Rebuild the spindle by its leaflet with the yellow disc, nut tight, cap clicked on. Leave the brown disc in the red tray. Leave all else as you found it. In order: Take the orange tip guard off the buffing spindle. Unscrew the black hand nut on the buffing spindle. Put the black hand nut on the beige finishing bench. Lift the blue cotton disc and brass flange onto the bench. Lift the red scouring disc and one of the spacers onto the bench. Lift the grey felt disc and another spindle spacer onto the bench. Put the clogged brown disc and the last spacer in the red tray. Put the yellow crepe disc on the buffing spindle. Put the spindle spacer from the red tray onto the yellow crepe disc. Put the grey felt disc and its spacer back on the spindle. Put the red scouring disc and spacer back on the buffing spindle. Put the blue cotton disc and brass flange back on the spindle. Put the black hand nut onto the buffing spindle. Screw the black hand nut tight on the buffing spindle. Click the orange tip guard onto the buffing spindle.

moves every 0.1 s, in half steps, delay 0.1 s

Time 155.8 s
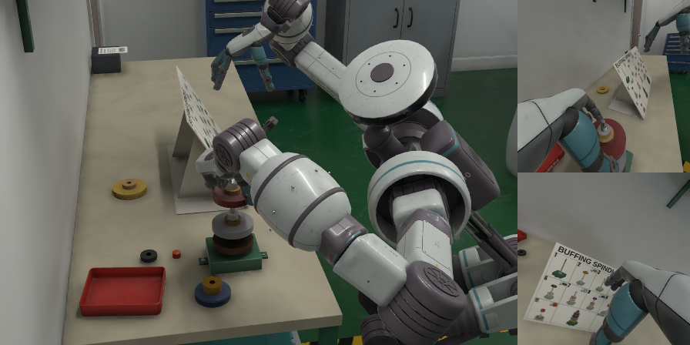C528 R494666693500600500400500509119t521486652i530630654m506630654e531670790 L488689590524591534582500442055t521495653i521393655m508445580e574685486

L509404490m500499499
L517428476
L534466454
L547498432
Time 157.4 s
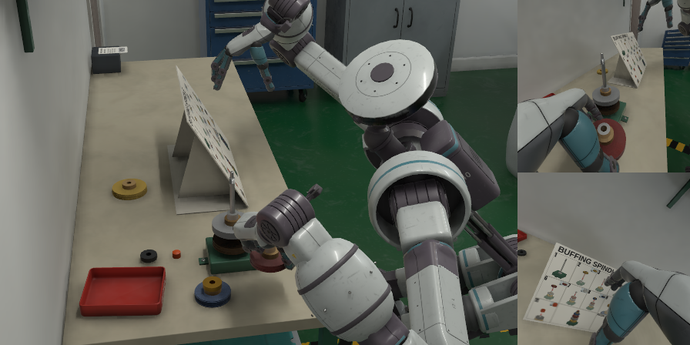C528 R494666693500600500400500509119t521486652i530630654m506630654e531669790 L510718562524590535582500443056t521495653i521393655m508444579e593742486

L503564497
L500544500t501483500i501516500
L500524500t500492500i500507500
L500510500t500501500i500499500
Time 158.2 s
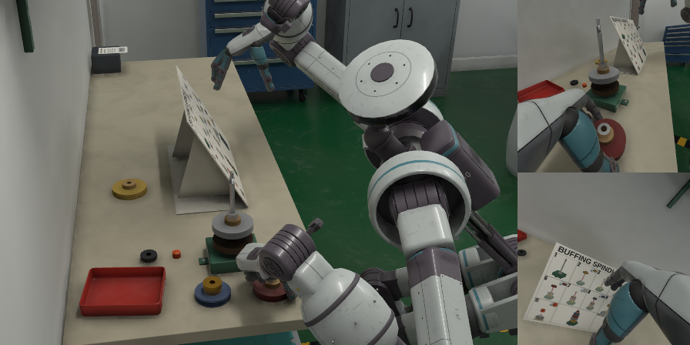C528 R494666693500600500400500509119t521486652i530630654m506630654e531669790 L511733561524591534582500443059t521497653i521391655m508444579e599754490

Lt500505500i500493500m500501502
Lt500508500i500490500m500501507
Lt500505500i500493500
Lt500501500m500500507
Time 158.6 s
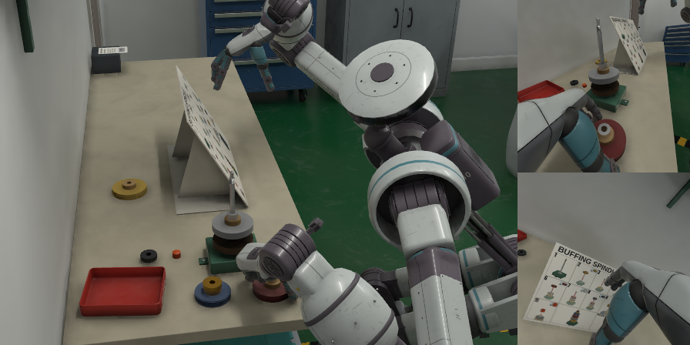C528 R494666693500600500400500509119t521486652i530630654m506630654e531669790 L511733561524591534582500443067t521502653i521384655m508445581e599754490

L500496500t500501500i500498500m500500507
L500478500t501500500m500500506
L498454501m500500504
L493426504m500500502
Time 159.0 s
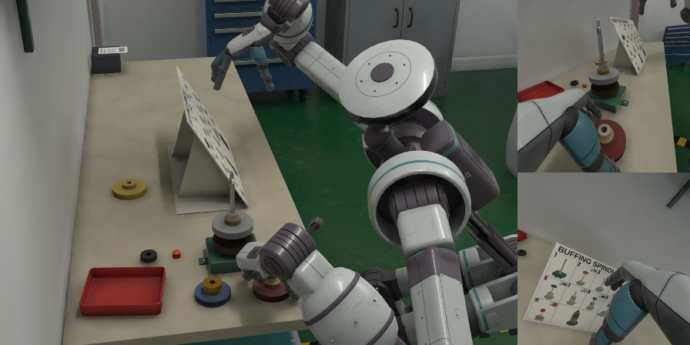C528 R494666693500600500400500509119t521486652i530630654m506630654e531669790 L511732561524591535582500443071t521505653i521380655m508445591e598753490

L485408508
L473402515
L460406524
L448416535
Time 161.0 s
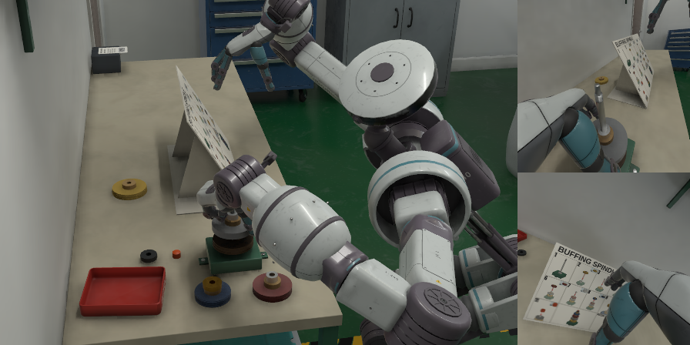C528 R494666693500600500400500509119t521486652i530630654m506630654e531669790 L488711590524591535582500443064t521501653i521387654m508445592e577696483

Lt501479501i501518501
Lm500500496
Li501518500m500500496
Lm500500496
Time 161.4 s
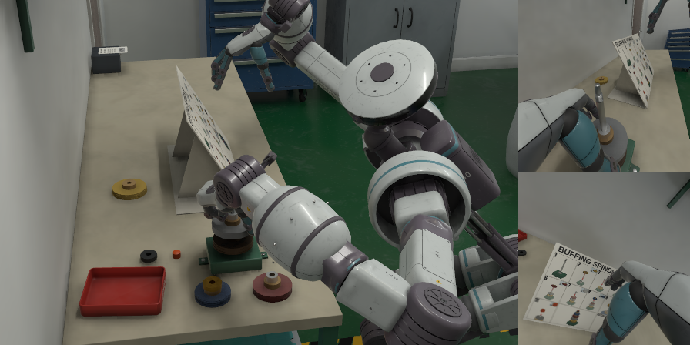C528 R494666693500600500400500509119t521486652i530630654m506630654e531669790 L488711590524591535582500443061t522498654i521388655m508446588e577696483

Lm500500496
Lt500480500m500500496
L500484500
L500464500m500500496
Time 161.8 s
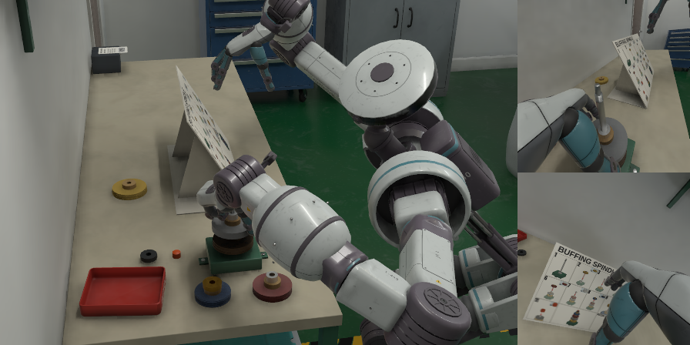C528 R494666693500600500400500509119t521486652i530630654m506630654e531669790 L488711590524591535582500443061t522498654i521388655m508446583e577696483

L500432500
L499406502e486446511
L499388502m500498499e485434514
L499384502e487430517
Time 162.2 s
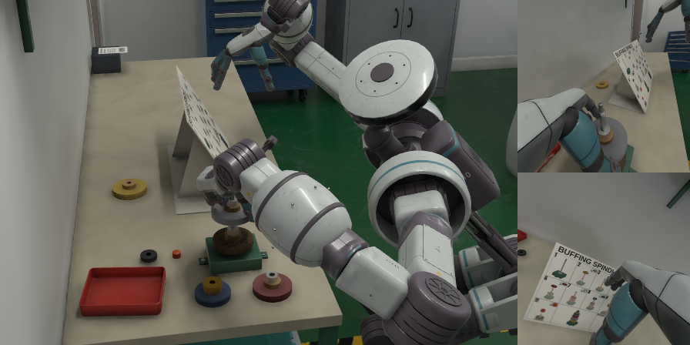C528 R494666693500600500400500509119t521486652i530630654m506630654e531669790 L488699590524591535582500443061t522498653i521388655m508446579e576689484

L498384499e491430518
L498390499e490432520
L485406508
L467430521
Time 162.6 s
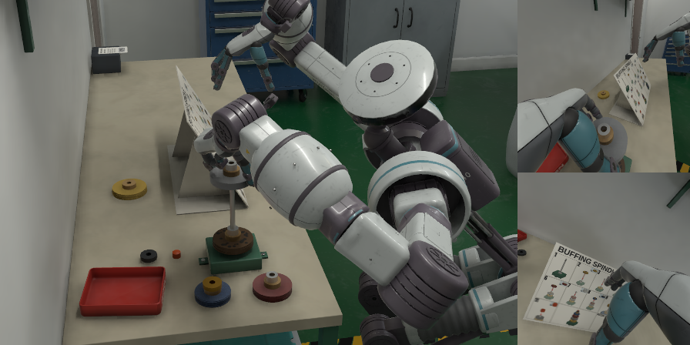C528 R494666693500600500400500509119t521486652i530630654m506630654e531669790 L488676590524591535582500443062t522498653i521388654m508444579e573676488

L442466535
L419496547
L413530549
L415554548
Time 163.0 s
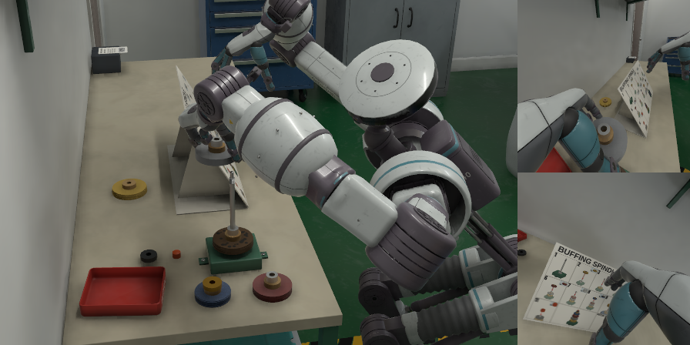C528 R494666693500600500400500509119t521486652i530630654m506630654e531669790 L477667596524591534582500442062t522498653i521388654m508444579e567661495

L423574544
L429582542
L434586539
L437588538
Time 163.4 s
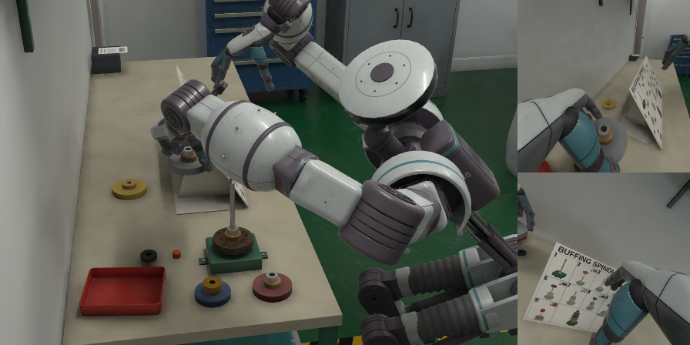C528 R494666693500600500400500509119t521486652i530630654m506630654e531669790 L461680606525591534582499442062t522498653i521388654m508444579e555655502

L438592534
L440596535
L442596533
L442596533
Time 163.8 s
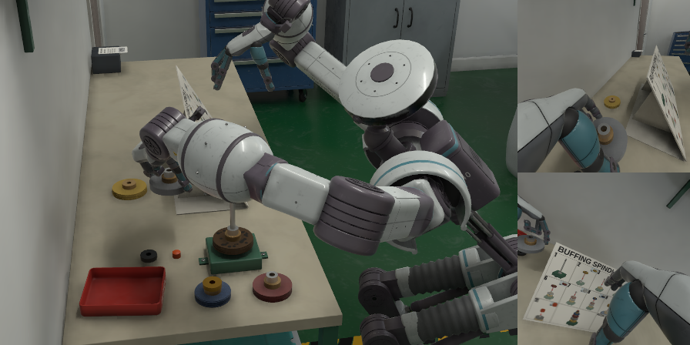C528 R494666693500600500400500509119t521486652i530630654m506630654e531669790 L448698613525591534582499442062t522498653i521388654m508444579e544655507

L445598530
L450602529
L458596523
L468586518
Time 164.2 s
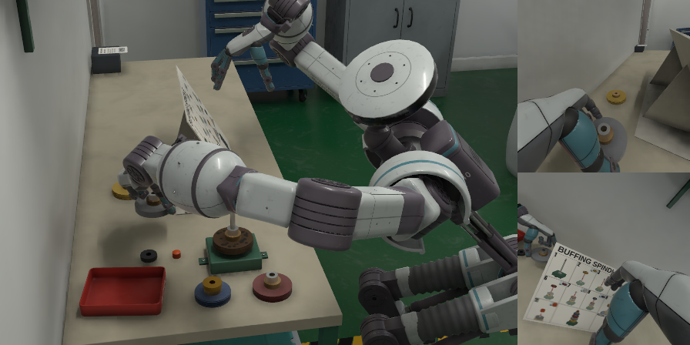C528 R494666693500600500400500509119t521486652i530630654m506630654e531669790 L437718620525591534582499442062t522498653i521388654m508444579e532659513

L480566511
L493546504t501483501i502516501
L500526500t500492501i500507501
L500512500t500501500i499500500
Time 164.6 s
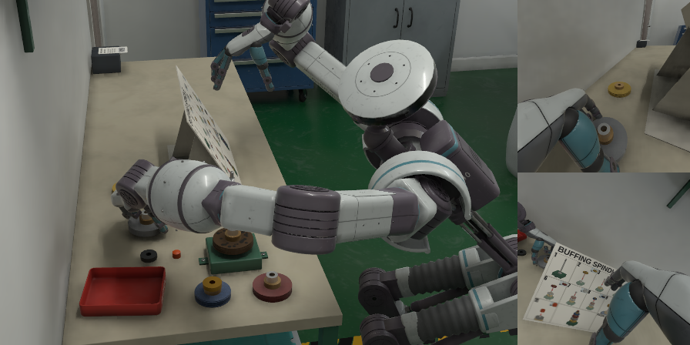C528 R494666693500600500400500509119t521486652i530630654m506630654e531669790 L432732622525591534582500442062t522498653i521388655m508444579e526663516

L500504500i499500500
Lt500501500i500499500
hold
Lt500501500i501498500
Lt500505500i501494500m500501502
Lm500501507
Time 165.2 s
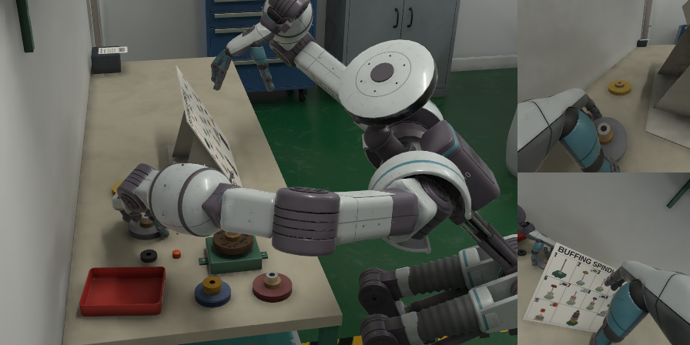C528 R494666693500600500400500509119t521486652i530630654m506630654e531669790 L433733622524591534582500443065t522500653i521385654m508444579e526664516

Lt500503500m500500507
L500490500m500500507
L502470501i500501500m500500507
L511446491m500501506
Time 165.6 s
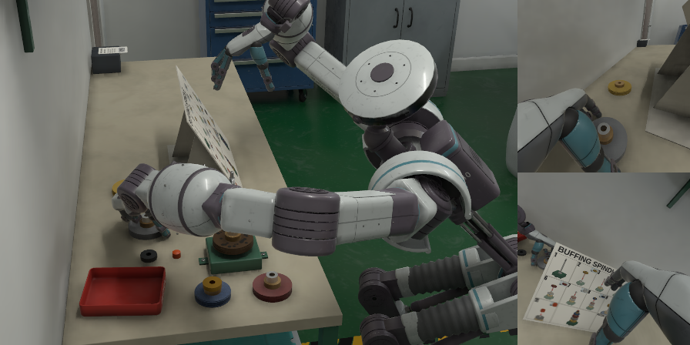C528 R494666693500600500400500509119t521486652i530630654m506630654e531669790 L433733622524591534582500443072t521505653i521379654m508445586e526664516

L526426474
L545420455
L562430439m500500501
L571448429
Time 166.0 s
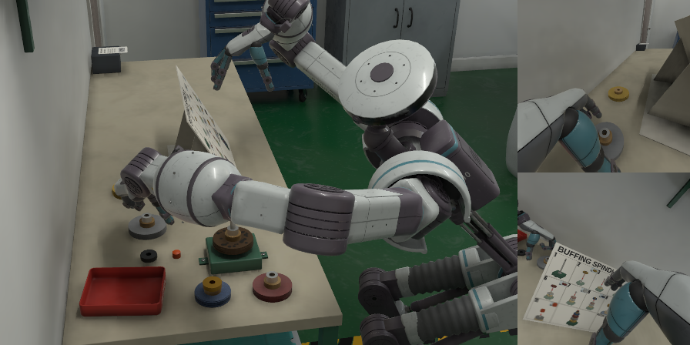C528 R494666694500600500400500509119t521486652i530630654m506630654e531669790 L437720618524591534582500443071t521505653i522380654m508446592e533661512

L576460424
L581468424
L584472427
L589480430
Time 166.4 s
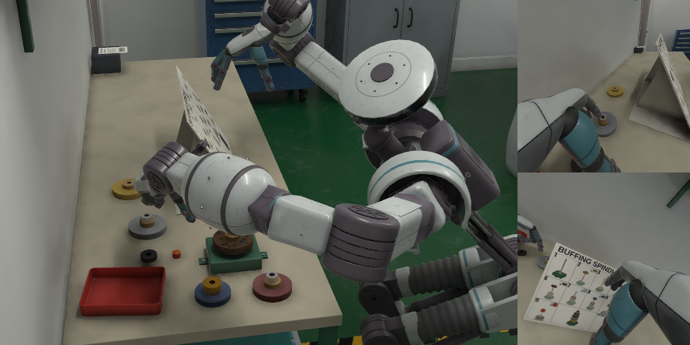C528 R494666693500600500400500509119t521486652i530630654m506630654e531670790 L452711603523591535582501443071t521505653i522380654m508445593e551666499

L595488438
L601502453
L605520475
L596540493
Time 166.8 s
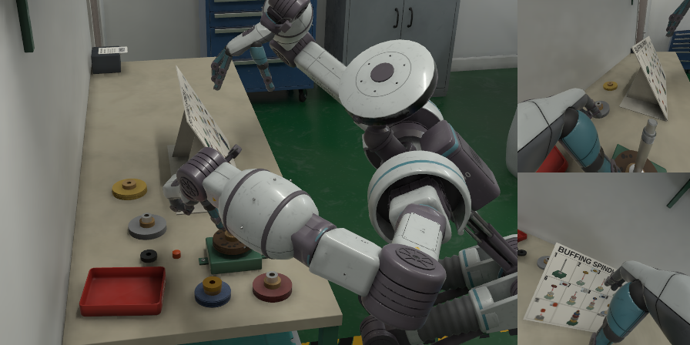C528 R494666693500600500400500509119t521486652i530630654m506630654e531670790 L471708591523591535582501443071t521505653i522380654m508445593e568682488

L573556500
L545558503
L520548502
L506530500t500497500i500504500
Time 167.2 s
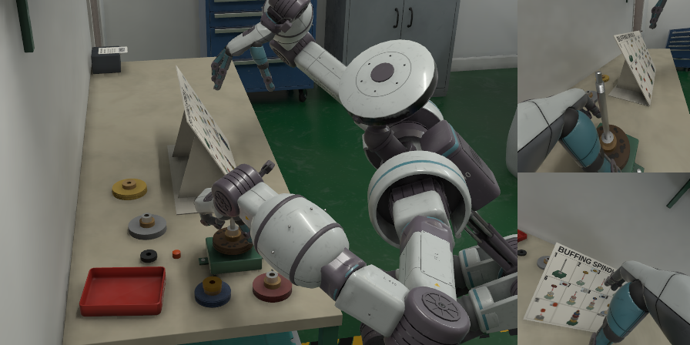C528 R494666693500600500400500509119t521486652i530630654m506630654e531670790 L487717590523591535582501443071t521505653i522380654m508445593e577700483

L500514500t500495500i500506500
L500506500
Lt500496500i500505500
Lt500501500i500506500
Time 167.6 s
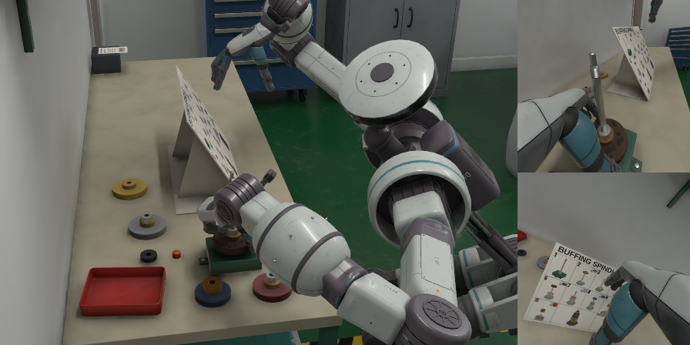C528 R494666693500600500400500509119t521486652i530630654m506630654e531669790 L488722590524591535582500443065t522501653i522386655m508445593e578702483

Lt500498500i500503500
Lt500490501i500509501m500500498
Lt500482501i501514501m500501496
Lt500479501i501518501
Li501518500m500500496
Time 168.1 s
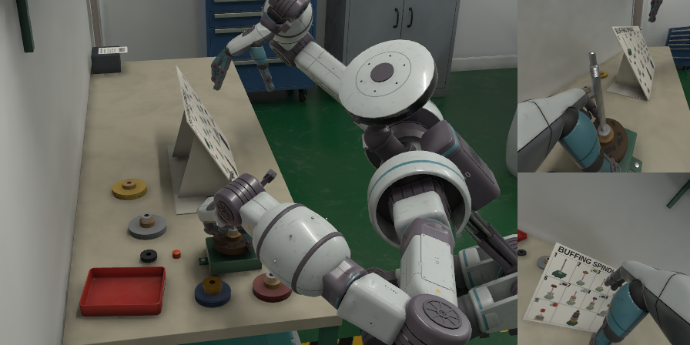C528 R494666693500600500400500509119t521486652i530630654m506630654e531669790 L488722590524591535582500443062t522500653i521389655m508446590e578702483

Li501519500m500500496
Lm500500496
Lm500500496
L500498500
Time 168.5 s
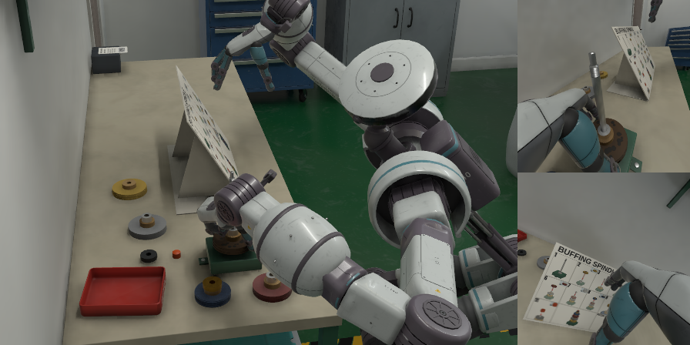C528 R494666693500600500400500509119t521486652i530630654m506630654e531669790 L488722590524591535582500443061t521499653i521389655m508446585e578702483

L500480500i502518500m500500496
L500458500
L500424500m500500497
L500402500m500499498
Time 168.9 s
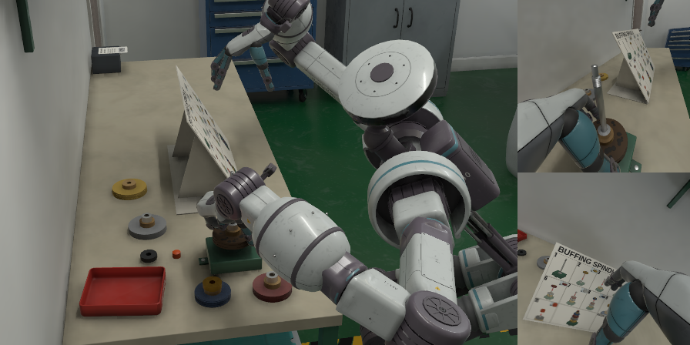C528 R494666693500600500400500509119t521486652i530630654m506630654e531669790 L488716590524591535582500443061t521499653i521389655m508446581e577700483

L500386500
L500384500
L500384500
L500386500
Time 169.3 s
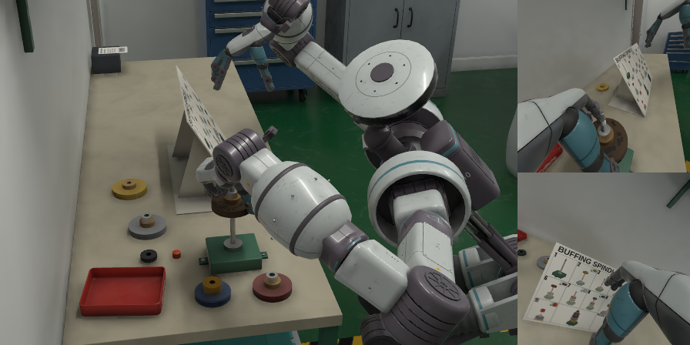C528 R494666693500600500400500509119t521486652i530630654m506630654e531669790 L488694590524591535582500443062t521499653i522389655m508445579e575688485

L500390500
L496396499
L479414486500496500500e486448519
L457436469500492500500
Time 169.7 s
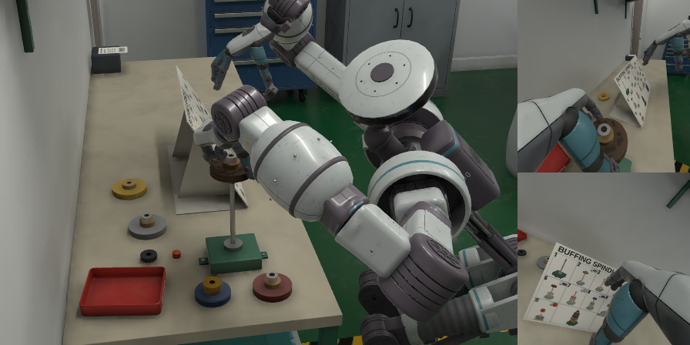C528 R494666693500600500400500509119t521486652i530630654m506630654e531669790 L487672590524591535582500443062t521499653i522389655m508445579e573674488

L434470449501490498500
L419500441500490500500
L416532438500488500500
L420552439500488500500
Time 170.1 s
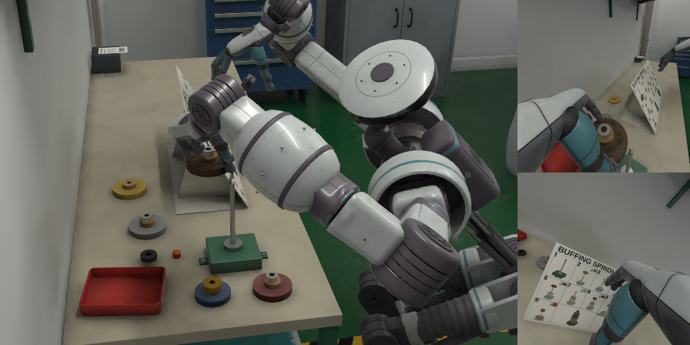C528 R494666693500600500400500509119t521486652i530630654m506630654e531669790 L474667580522591536586500448062t521499653i522389655m508445579e570668491

L427568443500488500500
L430576446499488502500
L434580449499486502500t502480500i501518500m500499499
L434580449499486502500
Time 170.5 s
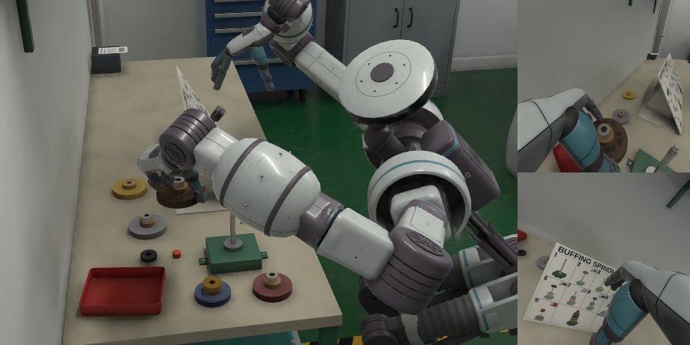C528 R494666693500600500400500509119t521486652i530630654m506630654e531669790 L459681569519590538590500456062t521499653i522389655m508445579e568672490

L433582451499488502500
L433582451499488502500
L435582452498486501500
L437582450498486501500
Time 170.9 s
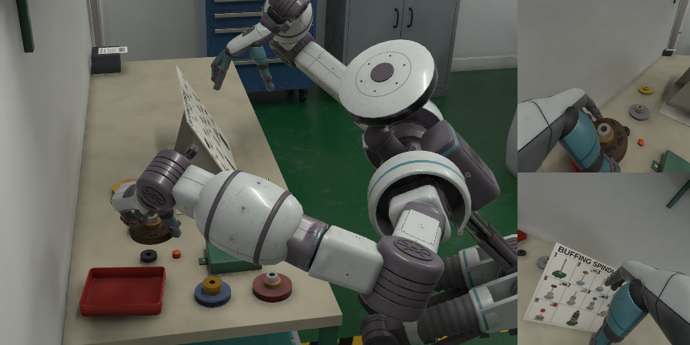C528 R494666693500600500400500509119t521486652i530630654m506630654e531669790 L445697558516590540593500464062t522499653i521389655m508444579e565676490

L437582452499488502500
L438580455499488502500
L449566462499490502500
L464548473499492502500
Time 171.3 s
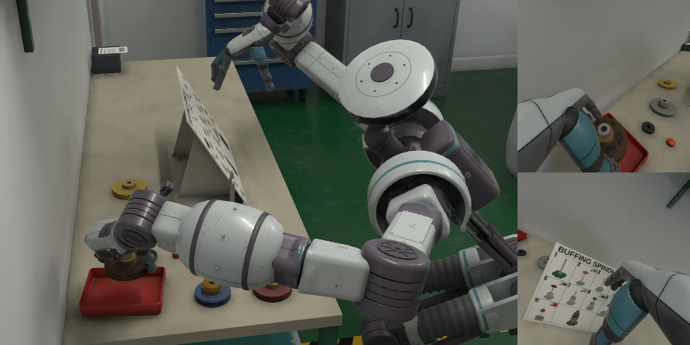C528 R494666693500600500400500509119t521486652i530630654m506630654e531669790 L433713549513591541596499471062t522499653i521389655m508444578e561677491

L483524487
L495508496
hold
hold
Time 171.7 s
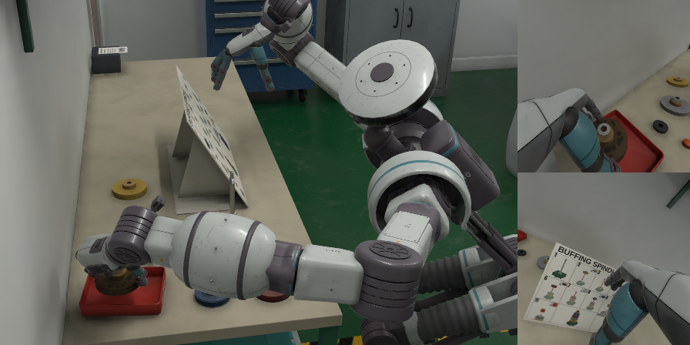C528 R494666693500600500400500509119t521486652i530630654m506630654e531669790 L430718546511591541596500474062t522499653i521389655m508444578e559678492

L500500500
hold
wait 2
L502506513
L503516526
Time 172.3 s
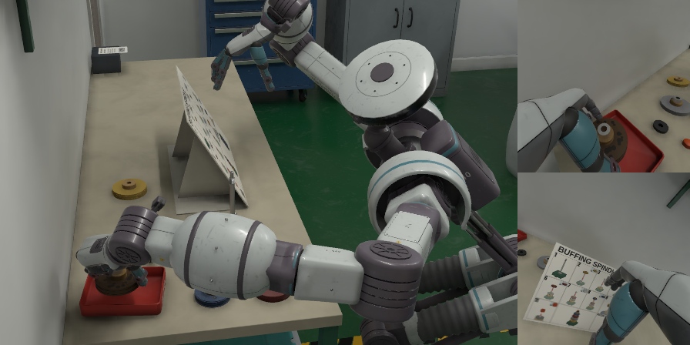C528 R494666693500600500400500509119t521486652i530630654m506630654e531669790 L430718546511591541596500474062t522499653i521389655m508444578e559678491

L504532535
L503544532
L503550520t500480501
L502546507
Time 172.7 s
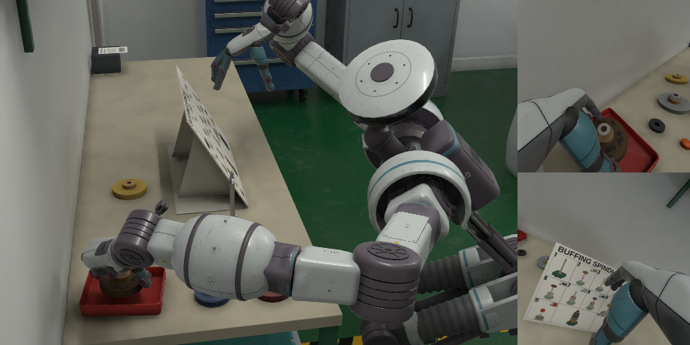C528 R494666694500600500400500509119t521486652i530630654m506630654e531669790 L430725553511591540596500474062t522499653i521389655m508444578e558679491

L500536500
L500526500t500485501i501514501
L500514500t500495500i500505500
L500506500t501500500i500499500
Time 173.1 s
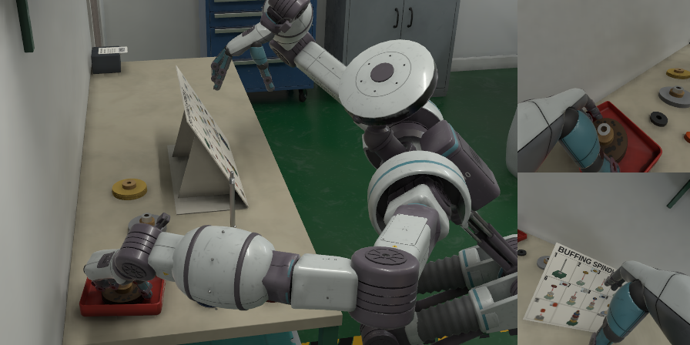C528 R494666693500600500400500509119t521486652i530630654m506630654e531669790 L430732553511591541596500474062t521499653i521388655m508444578e558681491

L500500500t500501500
Lt500501500
Lt500501500i500499500
Lt500503500i500498500
Lt500506500i500493500m500501504
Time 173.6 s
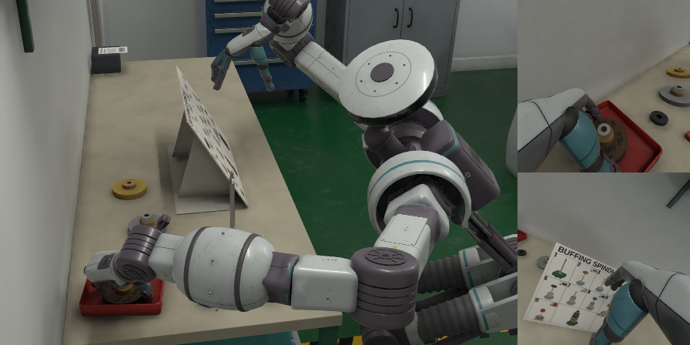C528 R494666693500600500400500509119t521486652i530630654m506630654e531669790 L430732553511591541596500474066t521502653i521386654m508444578e558681491

Lt500504500m500502508
Lt500501500m500502509
L500498500t500498500m500501509
L499480502m500500506
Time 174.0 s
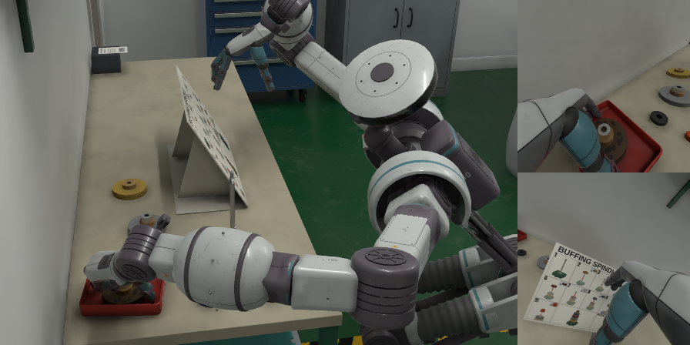C528 R494666693500600500400500509119t521486652i530630654m506630654e531669790 L430732553511591541596500474072t521506653i521379654m508446587e558681491

L500460506m500499504
L498440529
L495434553
L489442580500502500500m500500501
